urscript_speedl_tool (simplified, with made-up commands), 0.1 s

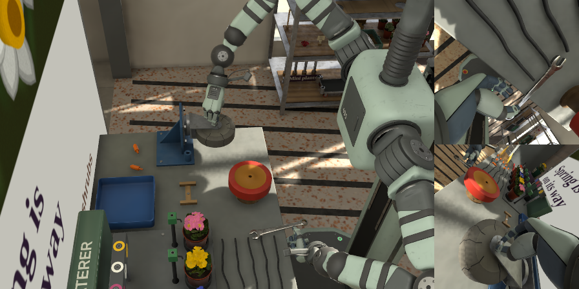R 9 963 1026, -2 100 0, -28 0 -96, 2, tips 14 29 104, 13 50 105, 6 38 53, -8 35 48. L 232 1080 695, -21 15 97, -6 -99 14, 26, tips 13 -20 104, 20 -59 105, 5 -58 106, -8 -34 55. Base. Camera 1082, 1 72 69, 100 -2 0

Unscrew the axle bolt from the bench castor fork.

right: speedl(in_tool([0.000, 0.000, 0.000, 0.00, 0.00, -1.96]), a=5)
right: rq_move(255)
right: set_thumb([0.000, 0.000, 0.000])
right: set_index([0.000, 0.000, 0.000])
right: set_middle([0.000, 0.000, 0.000])
right: set_ring([0.000, 0.000, 0.000])
left: speedl(in_tool([0.000, 0.000, 0.000, 0.00, 0.00, 0.00]), a=5)
left: rq_move(172)
left: set_thumb([0.000, 0.000, 0.000])
left: set_index([0.000, 0.000, 0.000])
left: set_middle([0.000, 0.000, 0.000])
left: set_ring([0.000, 0.000, 0.000])
set_base([0.000, 0.000, 0.00])
